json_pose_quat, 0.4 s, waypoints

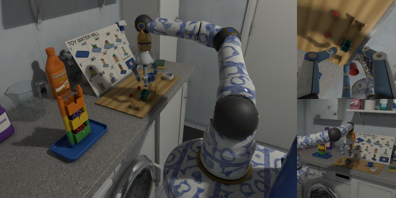R 459 -289 114, 0 0 -100, -100 5 0, 55, tips 0 -36 147, 31 18 146, -31 18 146. Base. Camera 74 485 559, 37 -76 -54, -91 -42 -2
{"arm": {"position": [0.459, -0.289, 0.114], "rotation": [0.001, 0.688, -0.726, -0.003], "gripper": 0.055, "thumb": [0.000, -0.036, 0.147], "index": [0.031, 0.018, 0.146], "middle": [-0.031, 0.018, 0.146]}, "base": [0.000, 0.000, 0.000]}

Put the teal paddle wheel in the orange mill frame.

{"arm": {"position": [0.450, -0.289, 0.065], "rotation": [0.001, 0.687, -0.726, -0.003], "gripper": 0.056, "middle": [-0.032, 0.018, 0.146]}}
